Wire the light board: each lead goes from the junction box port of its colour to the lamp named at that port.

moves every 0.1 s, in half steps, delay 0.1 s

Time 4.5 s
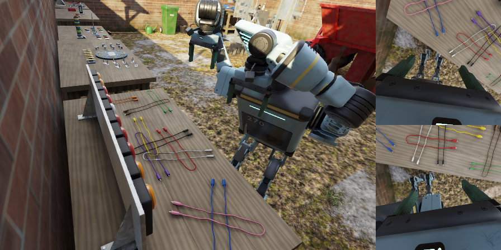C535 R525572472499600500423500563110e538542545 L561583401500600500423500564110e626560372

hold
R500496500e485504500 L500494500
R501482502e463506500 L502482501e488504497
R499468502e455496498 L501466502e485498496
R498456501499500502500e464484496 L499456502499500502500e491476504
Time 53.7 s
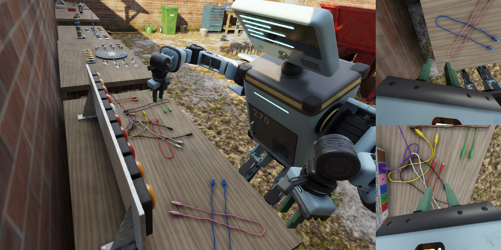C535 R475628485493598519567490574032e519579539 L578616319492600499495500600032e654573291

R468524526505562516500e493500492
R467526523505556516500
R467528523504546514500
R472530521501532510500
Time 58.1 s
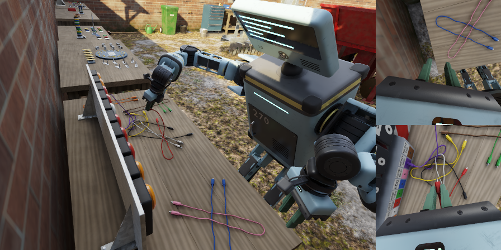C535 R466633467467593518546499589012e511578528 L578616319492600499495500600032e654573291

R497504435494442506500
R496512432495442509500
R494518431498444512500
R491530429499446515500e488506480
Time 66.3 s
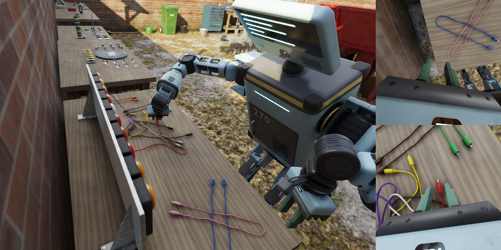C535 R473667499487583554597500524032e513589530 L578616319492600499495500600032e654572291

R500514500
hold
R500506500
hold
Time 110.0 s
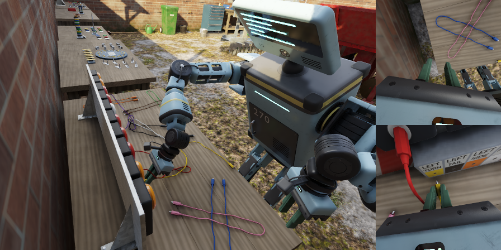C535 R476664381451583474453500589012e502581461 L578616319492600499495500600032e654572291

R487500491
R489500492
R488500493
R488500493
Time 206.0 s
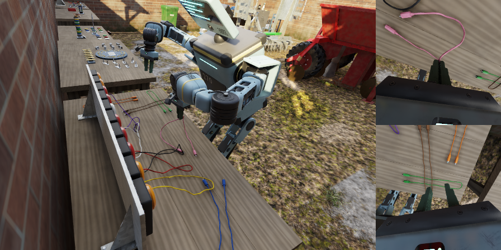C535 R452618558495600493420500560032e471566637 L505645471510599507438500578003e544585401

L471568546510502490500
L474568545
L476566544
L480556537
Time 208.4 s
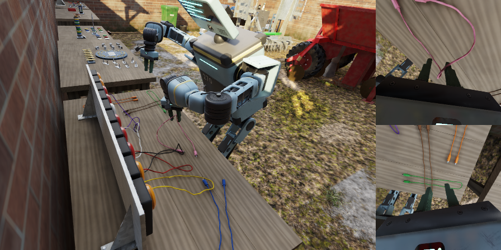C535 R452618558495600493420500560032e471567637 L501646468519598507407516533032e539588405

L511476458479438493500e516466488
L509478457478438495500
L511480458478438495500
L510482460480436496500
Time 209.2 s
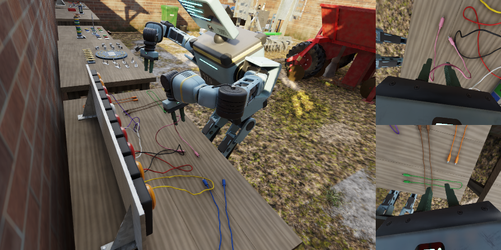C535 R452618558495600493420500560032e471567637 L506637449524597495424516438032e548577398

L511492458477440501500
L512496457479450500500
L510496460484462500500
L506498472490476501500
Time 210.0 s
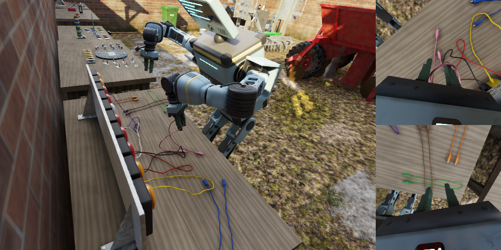C535 R452618558495600493420500560032e471567637 L509635437527596489462500407032e555574395

hold
L501500494500486500500
L499500488500468500500
L499500486500458500500
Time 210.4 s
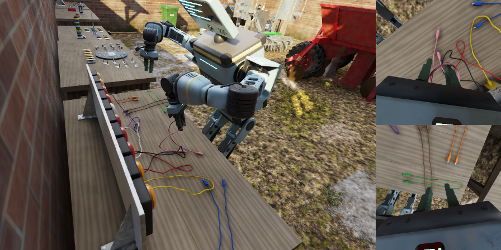C535 R452618558495600493420500560032e471567637 L509635436528596491470500405032e555574395

L500500487500454500500e521496491
L500500487500460500500
L500500491500468500500
L500500496500482500500
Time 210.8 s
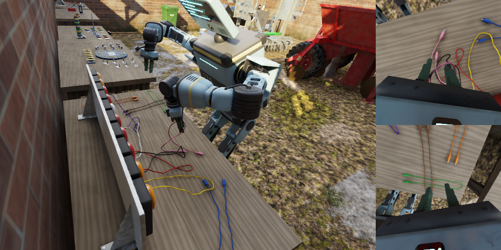C535 R452618558495600493420500560032e471566637 L509635433529596500501500400032e559574393

L499500497500494500500
hold
hold
hold
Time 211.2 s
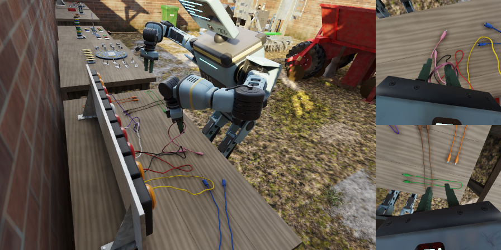C535 R452618558495600493420500560032e471566637 L509635433529596502507500400032e560574393

hold
hold
hold
L500500500500500500490
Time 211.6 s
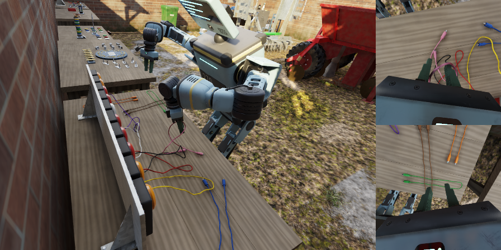C535 R452618558495600493420500560032e471566637 L509635433529596502507500400032e560574393

L500500500500500500490
L500500500500500500490
L500500500500500500490
L500500500500500500490
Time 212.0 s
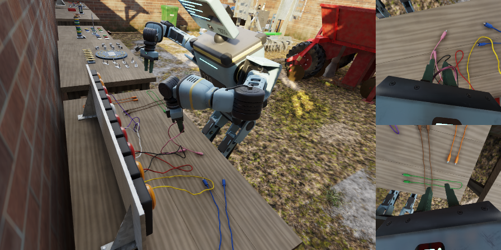C535 R452618558495600493420500560032e471566637 L509635433529596502507500400014e560574393

L500500500500500500494
L500500500500500500495
hold
hold
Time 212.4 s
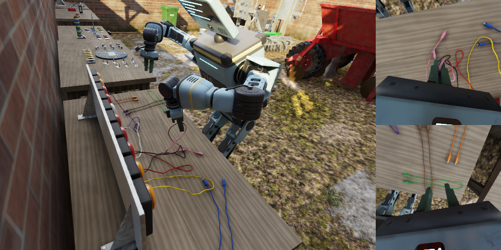C535 R452618558495600493420500560032e471566637 L509635433529596502507500400004e560574393

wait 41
L502502501
L512520504502488496500
L520544509501474494500
L522558510503462490500
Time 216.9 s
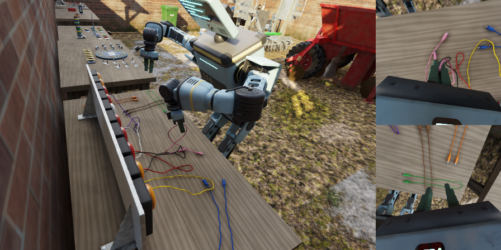C535 R452618558495600493420500560032e471566637 L511638434530595505513501401004e560575392

L519564508504456488500
L515570506502468492500
L510570503500484496500e497528501
L506560501
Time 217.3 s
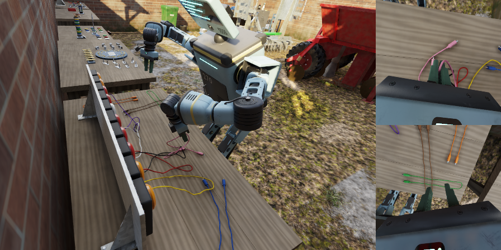C535 R452618558495600493420500560032e471566637 L515653435534593514538500408004e562583391

L502544501
L502524501
L500508500
hold
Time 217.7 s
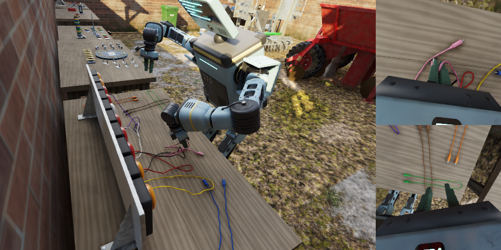C535 R452618558495600493420500560032e471567637 L515661435535593515539500408004e561587392

hold
hold
hold
hold
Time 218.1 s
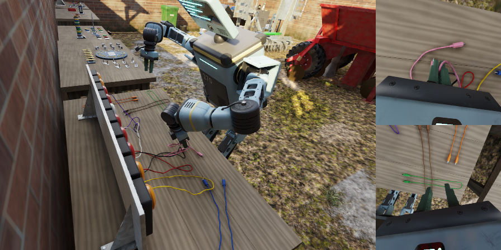C535 R452618558495600493420500560032e471567637 L515661435534593515539500408004e561587392

hold
L500500500500500500521
hold
hold
hold
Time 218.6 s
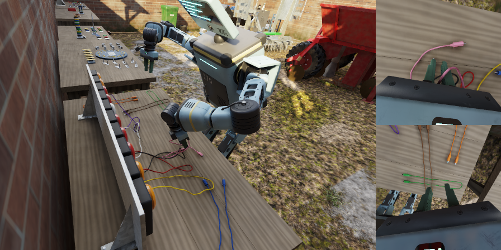C535 R452618558495600493420500560032e471567637 L515661435534593515539500408022e561587392

L499502502501500498500
L491510500508496486500
L482520499513490471500
L482528499512490473500
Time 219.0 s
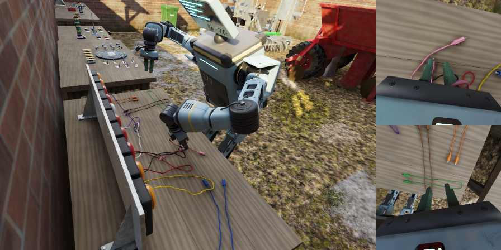C535 R452618558495600493420500560032e471567637 L514662435538591517540500409025e559588393

L488530501507494483500
L496522500502498492500
L500514500
hold
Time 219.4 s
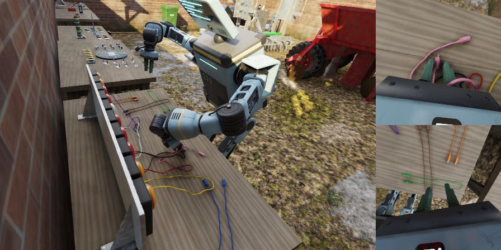C535 R452618558495600493420500560032e471567637 L511668435550583525545500411025e552594397

L500504500
hold
hold
hold
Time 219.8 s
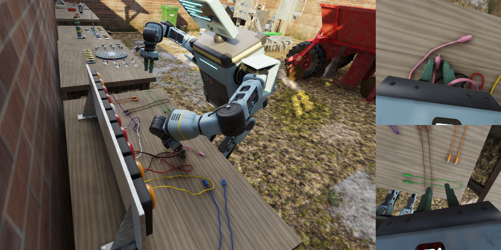C535 R452618558495600493420500560032e471567637 L511669435550583525545500411025e551594397

L500502500
L500504500
L500504500
hold
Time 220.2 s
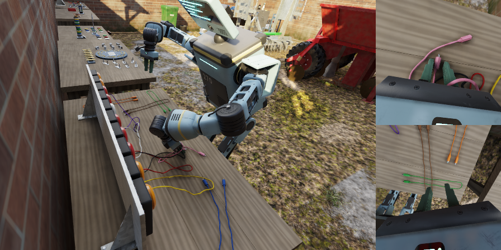C535 R452618558495600493420500560032e471567637 L511669435550583525545500411024e551594397

hold
L500504500500500500476
L500502500
hold
hold
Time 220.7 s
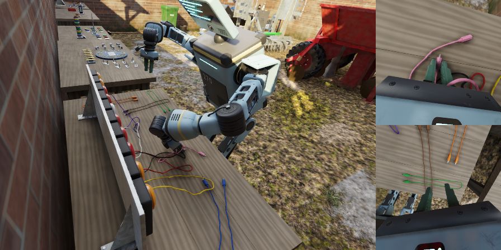C535 R452618558495600493420500560032e471567637 L511669435550583525545500411013e551594397

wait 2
L496468500500502500500
L487432502501504503500
L475410509505516512500
L468408512510530519500e496450498
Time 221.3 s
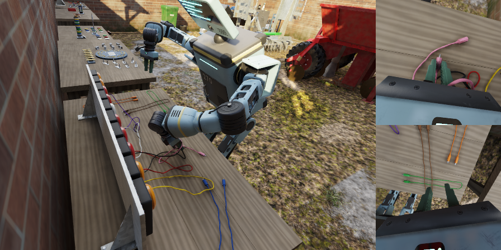C535 R452618558495600493420500560032e471567637 L510662436549583525544501410013e552591397

L463416514514542525500
L462432516513548530500
L463448514513554530500
L463456514512558532500
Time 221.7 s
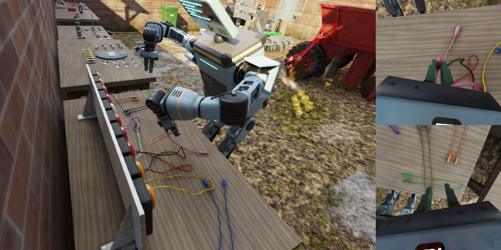C535 R452618558495600493420500560032e471567637 L502644439539590519514515402013e550582397

L463464514511558531500
L463472514506560531500
L463478514504562530500
L461480513501562528500e489484508
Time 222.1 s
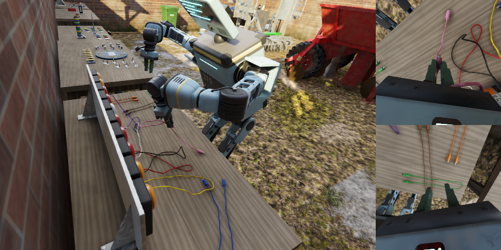C535 R452618558495600493420500560032e471567637 L494635442524596511465519408013e549579398

L461484513500562525500e485484510
L463488514497564523500
L463490514494564524500
L461492513492564523500
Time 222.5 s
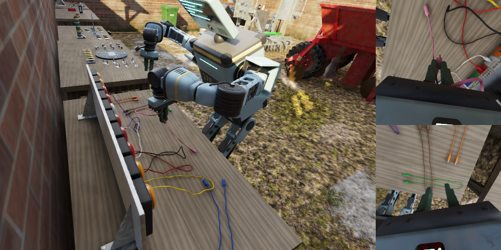C535 R452618558495600493420500560032e471566637 L486632445508600503424508436013e546576400

L462496511489564521500
L461500513485562519500
L461502513483562518500
L459506512482564517500
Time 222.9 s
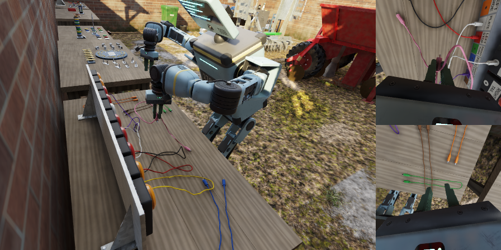C535 R452618558495600493420500560032e471566637 L477631448491599494402490480013e542575402

L459510512478564515500e480492516
L457512513475562514500
L455514512473560513500
L453522511471558512500
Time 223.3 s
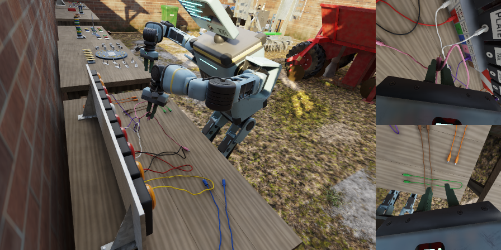C535 R452618558495600493420500560032e471567637 L468633451475596486407480531013e538574405

L451530510469558511500
L447536510467556510500
L441548509467550507500
L437560507468544505500
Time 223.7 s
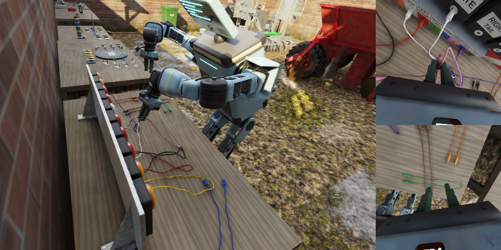C535 R452618558495600493420500560032e471567637 L457639453460589478432486572013e532576410

L436574502478532504500
L438582496487518502500
L451574494495508502500
L467558494
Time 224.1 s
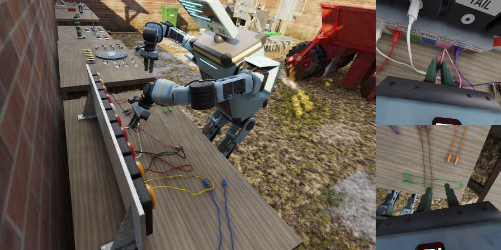C535 R452618558495600493420500560032e471567637 L443654453451583474452500588013e524584419

L484532496
L496510498
hold
hold
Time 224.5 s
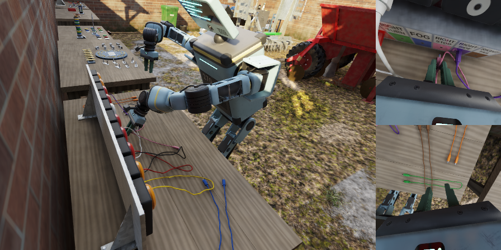C535 R452618558495600493420500560032e471567637 L438662452451583474453500588013e522590422

hold
L489500494
L481500490
L482500491
L486500492
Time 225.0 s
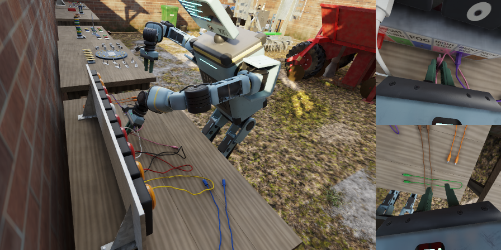C535 R452618558495600493420500560032e471567637 L436662451451583474453500588013e522590423

L486500492
L486500492
L487500491
L485500490
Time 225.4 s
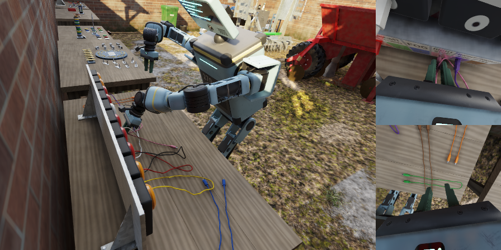C535 R452618558495600493420500560032e471567637 L433662450451583474453500588013e521590424

hold
L490500493
hold
hold
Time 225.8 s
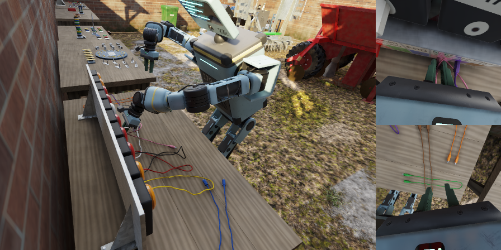C535 R452618558495600493420500560032e471567637 L432662449451583474453500588013e521591425

L492500493
L484500491
L479500489
L477500488
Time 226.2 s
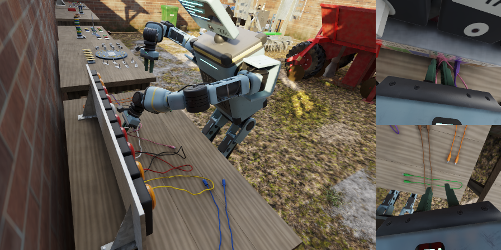C535 R452618558494600493420500560032e471567637 L432662449452584474453500588013e520591425

L481500490
L491500495
L502500501
L505500503
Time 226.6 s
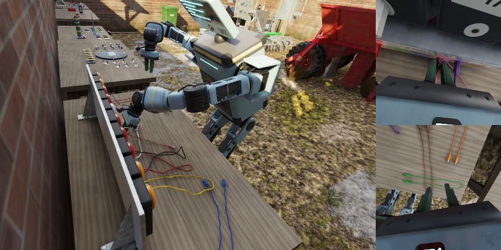C535 R452618558494600493420500560032e471567637 L432662449452584474452500588013e520591426

hold
hold
L503498504500500500520
hold
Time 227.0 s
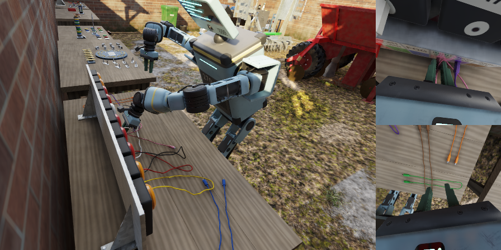C535 R451618558495600493420500560032e471567637 L432662449450583474453500588013e521591425

hold
hold
R498500495 L504496500
R485504469499502502500 L517474507
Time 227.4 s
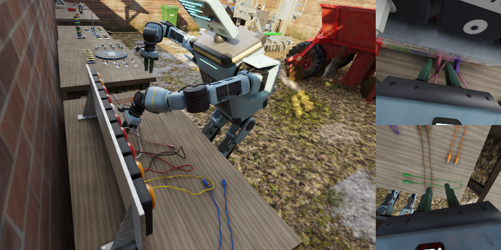C535 R452618558495600493420500560032e471567637 L432662449450583474453500588033e521591425

R471508439496502503500 L533446511499502497500
R460514415493504505500 L550424509500504496500
R452524399491508509500e453474418 L564414507502504492500e531432460
R452532395490512510500e454482412 L576414498501506489500
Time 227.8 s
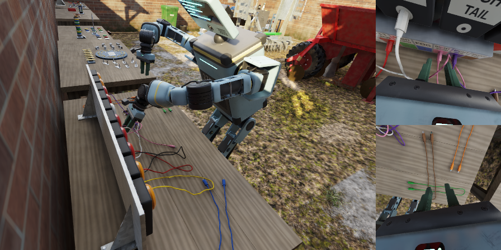C535 R446620546492599491421500562032e464563626 L439652451451583474454500589033e524583419

R451538397487512511500e460496415 L584416488501510485500
R452544399484510512500e466506420 L588428479503512481500
R454548407487510511500e470514425 L590436471503514481500
R466546425491508509500e477516433 L595444463504516480500
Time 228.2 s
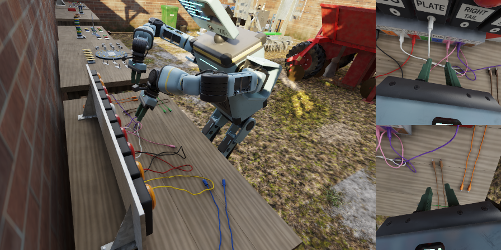C535 R435629524484597484427499568032e454561607 L457634449458588479460503592033e535569409

R475542446493504505500 L598452457505516478500
R486524472 L599460451505516478500
R495508493 L598468448505518478500
L600472445505518478500
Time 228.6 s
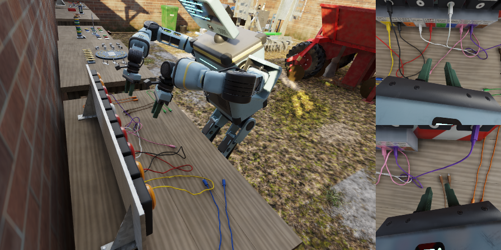C535 R429637512480596480430500571032e451564596 L478623440470594486473505596033e553563398

L601478443507516479500
L602484441508516481500
L604490442507516483500
L602492446506512485500e602516487
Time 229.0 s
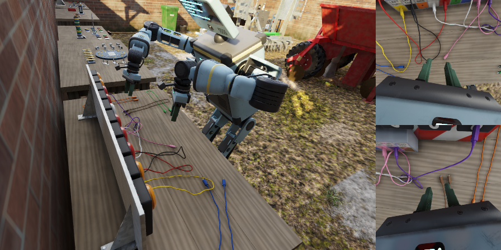C535 R429637512479596479430500571032e451564596 L501618428483598494486503599033e576564390

L598494448504508488500e603516494
L584498459502506492500
L565498472503504495500
L536500483
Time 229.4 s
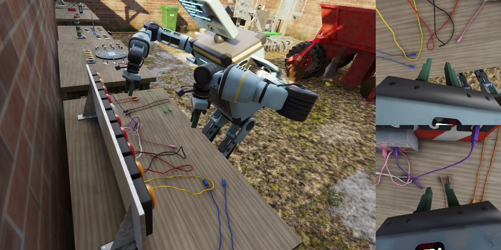C535 R429637512479596479430500571032e451565596 L521616418490599499494501600033e598569388

hold
hold
hold
hold
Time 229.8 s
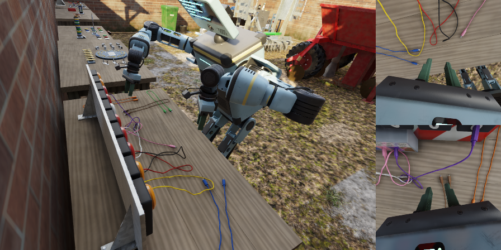C535 R429637512479596479430500571032e451565596 L526616415491600500495500600033e603571388

R500500500500500500468
R500500500
hold
hold
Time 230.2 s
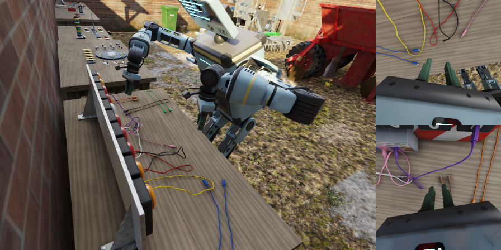C535 R429637512479596480430500571011e451565596 L526616415491600500494500600033e603571388

hold
hold
R498504499
R489524494496500503500
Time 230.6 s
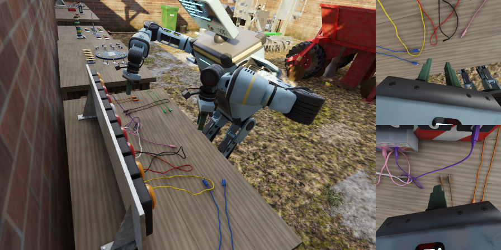C535 R429637512479596479430500571000e451565596 L526616415491600500494500600033e603571388

R483548489493500508500
R482566488491500509500
R482574491490502510500e493538492
R488572493e494534490
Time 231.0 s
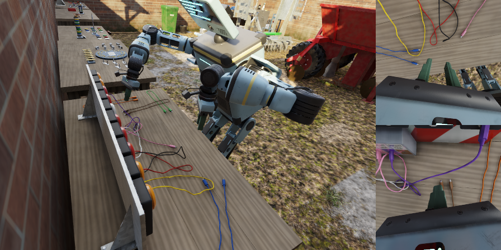C535 R425649510474593475430500571000e449570595 L526616415491600500494500600033e603571388

R494564494496500503500e495532488 L502500501
R496552498e497524489
R498538499
R500520500
